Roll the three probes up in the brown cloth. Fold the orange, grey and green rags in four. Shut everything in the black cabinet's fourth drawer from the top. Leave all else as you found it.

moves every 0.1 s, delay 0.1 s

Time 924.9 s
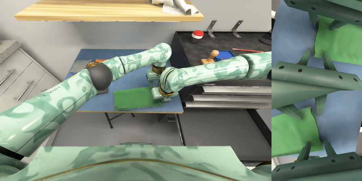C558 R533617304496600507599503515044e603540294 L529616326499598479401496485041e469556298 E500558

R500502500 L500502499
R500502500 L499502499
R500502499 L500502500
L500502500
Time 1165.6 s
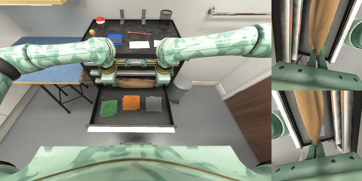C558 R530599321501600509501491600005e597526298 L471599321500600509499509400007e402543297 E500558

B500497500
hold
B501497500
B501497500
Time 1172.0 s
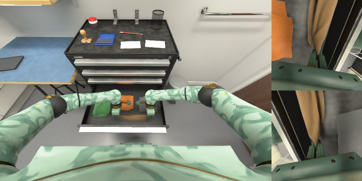C558 R525673294500591459501541591005e577577291 L467673294500591459498459409007e416584283 E500558

hold
hold
hold
hold
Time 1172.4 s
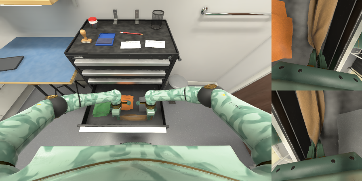C558 R525673294500591460501540591005e576578291 L467673295500591459498459409007e416585283 E500558

hold
R500501499499500500500 L500501499499500500500
R500502499498501500500 L500503498
R500504498498501500500 L500504497498500500500
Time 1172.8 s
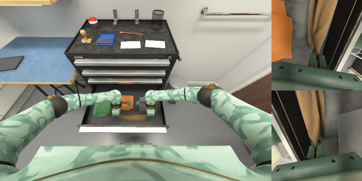C558 R525674294500591459501541591005e576578291 L467674294500591459498459409007e416585283 E500558

R500505497497500501500 L499505497497500501500
R500506497497500501500 L499506497497500501500
R501506498497500500500 L500506498498500500500
R500506499 L500506499498500500500
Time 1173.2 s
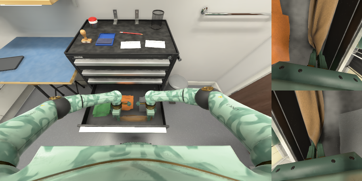C558 R525676293499589455502545589005e574580290 L467676293499589455499455411007e419586283 E500558

R499506499499500500500 L500506499
R500505499499500500500 L500505499499500500500
R500503499499500500500 L500504499
hold
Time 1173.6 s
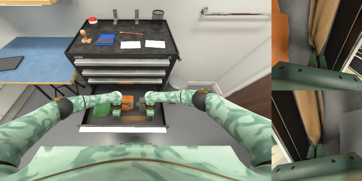C558 R525679292499588453501547588005e572582289 L467679293499588453499453412007e421588282 E500558

hold
hold
R501500500
hold
hold
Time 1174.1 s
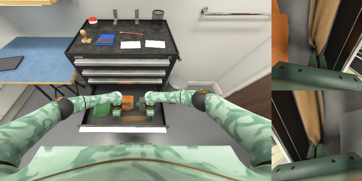C558 R526679292499588453502547588005e572583289 L467679293499588453499453412007e422588282 E500558

R500499499500500500510 L500499499500500500507
R500499498501500500509 L500498499
R500498498501500500504 L500498499501499500507
R500498499501500500500 L501498499
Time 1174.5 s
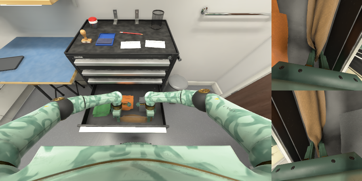C558 R526679292499589454501546589017e572582289 L467679293499589453499453411019e421588282 E500558

R500498499502499500505 L500498499501500499505
R500498499 L500497498502501500500
R500497498502500500505 L500497498502500500504
R500497499502500500500 L500497499502500500500
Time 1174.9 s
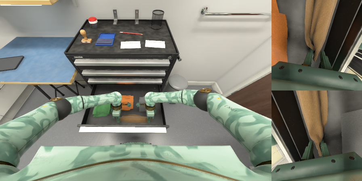C558 R525678292499590456501544590030e573582289 L467678292499590456499456410029e420587282 E500558

R500498499502500500504 L500498499502500500505
R500498499502500500500 L500498500502500500500
R500497500503500500503 L500497500502500500500
L500497500502500500500
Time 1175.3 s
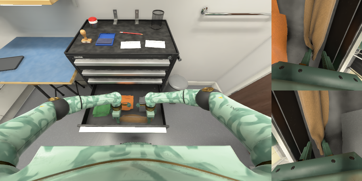C558 R525677291499591459501541591037e575581289 L467677292500591458499458409034e418587282 E500558

R500498500502500500500 L500498500502500500500
L500499500
L500499500501500500503
hold
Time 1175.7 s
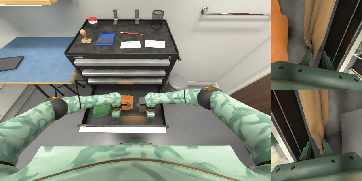C558 R526676292499592461501539592036e576580290 L467676292499592460499460408035e416586282 E500558

hold
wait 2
R500495503500500500504 L500496502500500500503
R499490506501500500508e501491506 L500491505501500500508
R499484509503501500500 L500485509503500500500
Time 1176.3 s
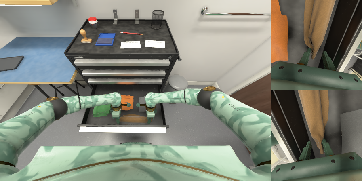C558 R525676292499592461501539592041e577580290 L467676293499592461499461408040e416586282 E500558

R500480509504501499500 L500481510504500500500
R501477509505500499500 L500478510505500500500
R500477509506500500500 L500477509506500500500
R500477507506500500500 L500476506506500499500
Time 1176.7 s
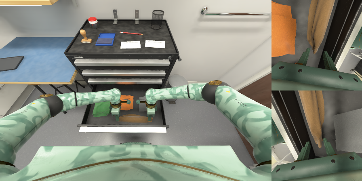C558 R525668296500594466502534594044e579573293 L467668297500594466499466406045e412582284 E500558

R500476504506500500500 L500476504507500500500
R501476502507500500500 L500477503507500500500
R501476502507500500497 L500476502507500500497
R501476502507500500500 L500475502507500500500
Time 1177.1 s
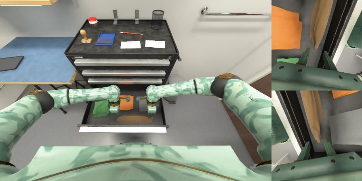C558 R525658298500597476502524597044e585566296 L467658299500597476499476403045e407577285 E500558

R500475502507500500500 L500475502507500500500
R500476501507500500500 L500476502507500500500
R500477501507500500500 L500476501507500500500
R500481501505500499500 L500481501505500500500
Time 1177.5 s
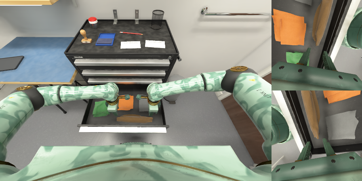C558 R525647299499599487502513599041e589559297 L467648300500599487499487401042e402572286 E500558

R500486501504500499500 L500486501503500500500
R500492500 L500492500502500500500
hold
hold
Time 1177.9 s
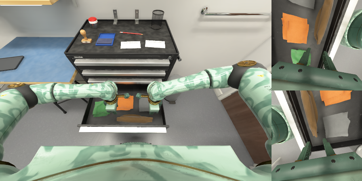C558 R526641300500600493502507600041e590555298 L467641301500600493499493400042e400569286 E500558

hold
L500500494499500500494
L500500486499500500486
L500500478499500500500
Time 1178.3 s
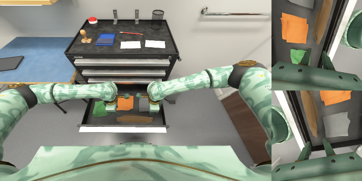C558 R525641300500600493502507600041e590555298 L467641299500600492499492400027e399569286 E500558

L500500473498501500492
L499500471
L499500471498500500492
L500501472497500501500
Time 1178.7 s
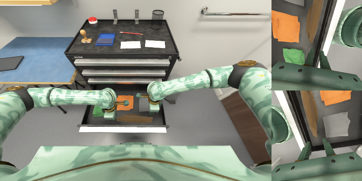C558 R525641300500600493502507600041e590555298 L467641288500600490498490400011e398570284 E500558

L500502473497500501500
L500504473
L500507471499500500496
L500511471
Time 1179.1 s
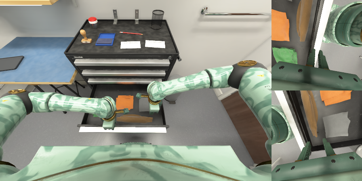C558 R525641300500600493502507600041e590555298 L467643276500599487498487401005e397572282 E500558

L500515472499500500500
L500518477
L500520482499500500495
L500521489500500500500
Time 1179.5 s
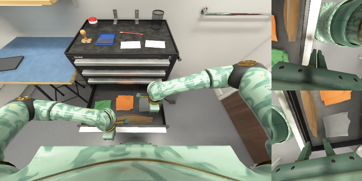C558 R525641300500600493502507600041e590555298 L467650265499599486498486401000e397578278 E500558

L500522494501500499500
L499525497502500499500
L499526498502500500500
L500523499502500500500
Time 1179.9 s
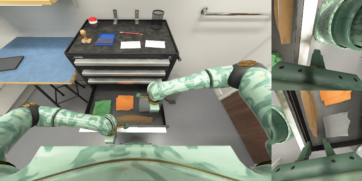C558 R525641300500600493502507600041e590555298 L467660263500599488498488401000e398583274 E500558

L500517500
L500509500
hold
hold
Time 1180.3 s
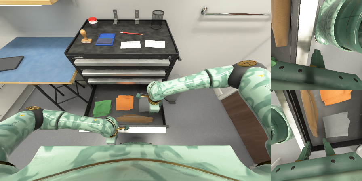C558 R525641300500600493502507600041e590555298 L467666263500599489498489401000e400586271 E500558

hold
L500499503502500500500
L500498507504500500500
L500498511507500500500
L500499515509499500500
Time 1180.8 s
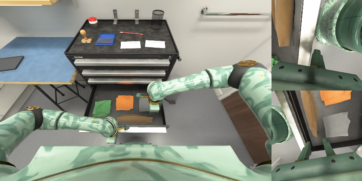C558 R525641300500600493502507600041e590555298 L467666265500600493498493400000e399586271 E500558

L500500517509499500500
L500500520510500500500
L500499522510500500500
L500499521510500500500
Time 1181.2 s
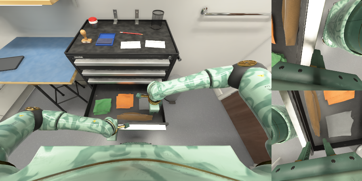C558 R525641300500600493502507600041e590555298 L467666272500600506499506400000e399586271 E500558

L500499522510500500500
L500499521509500500500
L500499521509500500500
L501499521509500500500
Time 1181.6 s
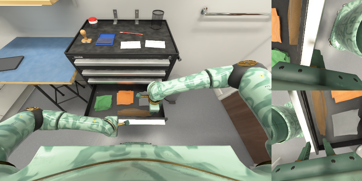C558 R525641300500600493502507600041e590555298 L467666281500598519499519402000e399586271 E500558

L501498521508500500500
L501498520508500500500
L500499520508500500500
L500499520507500500500
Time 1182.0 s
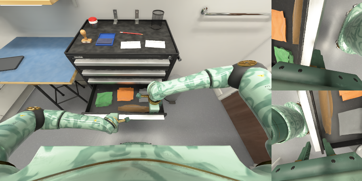C558 R525641300500600493502507600041e590555298 L467666289500595531499531405000e400586271 E500558

L500499520507500500500e503498505
L500499521507500500500
L500499521508500500500
L500499520508500500500
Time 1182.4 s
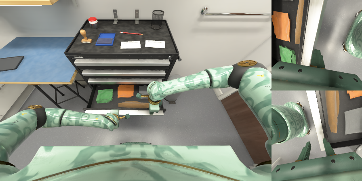C558 R525641300500600493502507600041e590555298 L467666298501592540499540408000e401586273 E500558

L501499520507500500500
L501499520507500500500
L501499520507500500500
L500500519507500500500
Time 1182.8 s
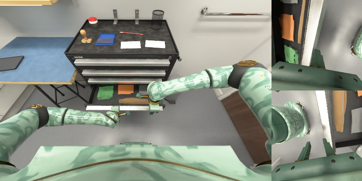C558 R526641300500600493502507600041e590555298 L467666306501587549499549413000e402586273 E500558

L500500520507500500500
L500500520507500500500e505500505
L501500520507500500500e506500506
L501500519507500500500
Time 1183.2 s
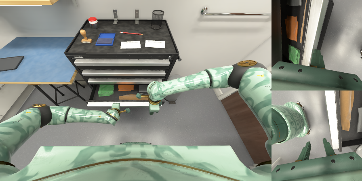C558 R525641300500600493502507600041e590555298 L467666315501581558499558419000e404586275 E500558

L500500519507500500500
L500500519507500500500
L500500519506500500500
L500500520506500500500
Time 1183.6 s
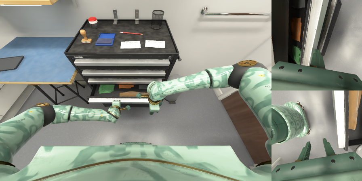C558 R525641300500600493502507600041e590555298 L467666323501575566499566425000e406587276 E500558

L500500520507500500500
L500500519507500500500
L501500518506500500500e508500505
L501500519506500500500e509500506
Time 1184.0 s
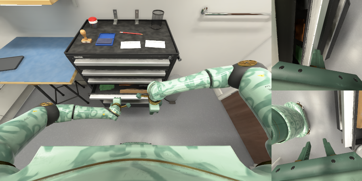C558 R525641300500600493502507600041e590555298 L467666331501568573499573432000e409588276 E500558

L501500520506500500500e509501504
L501500519506500500500e509502503
L500500518505500500500e509501503
L500500518505500500500e509500504
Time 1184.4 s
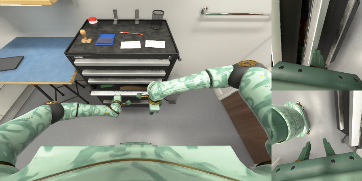C558 R525641300500600493502507600041e590555298 L468667340501562579499579438000e413588278 E500558

L500500518504500500500
L500500518504500500500
L500500515503500500500
L500500511502500500500
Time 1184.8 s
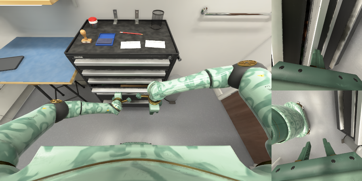C558 R525641300500600493502507600041e590555298 L468667347501557582499582443000e417588280 E500558

hold
hold
L500499500
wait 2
L500499502
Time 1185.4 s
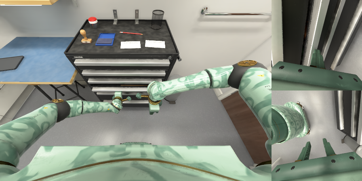C558 R525641300500600493502507600041e590555298 L468667349501556583499583444000e418588281 E500558

L500500503
L500500504
L500500504
L500500504
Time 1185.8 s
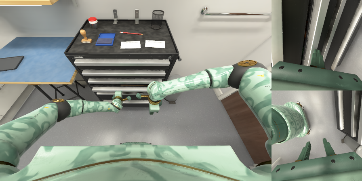C558 R525641300500600493502507600041e590555298 L468667350501556583499583444000e419588281 E500558

L500500504
L500500504
L500499503
L500499503
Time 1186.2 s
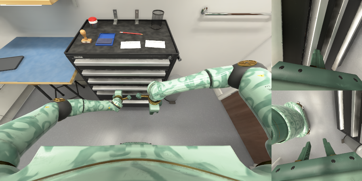C558 R525641300500600493502507600041e590555298 L468667352501556583499583444000e420588281 E500558

L500499503
L500500503
L500500503
L500499503
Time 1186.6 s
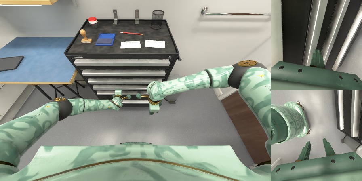C558 R525641300500600493502507600041e590555298 L468667354501556583499583444000e420588282 E500558

L500499503
L500499503
L500499503
L500499503
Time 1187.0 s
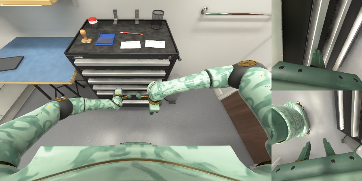C558 R525641300500600493502507600041e590555298 L468667355501556583499583444000e421588282 E500558

L500499505
L500499506
L500500500
hold
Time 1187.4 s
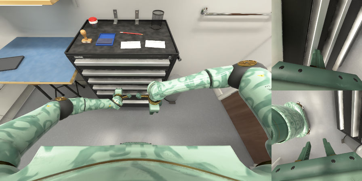C558 R525641300500600493502507600041e590555298 L468667355501556583499583444000e421588283 E500558

hold
hold
hold
hold
L500498492
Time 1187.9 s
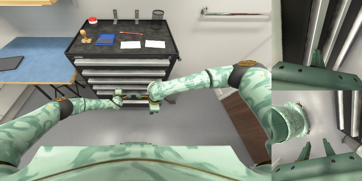C558 R525641300500600493502507600041e590555298 L468667355501556583499583444000e421588282 E500558

R500500500500500500505 L500496482500500500510
L499495471499500500500
R500499499500500500517 L499492463497500500528
L498489460494500500500e476497491
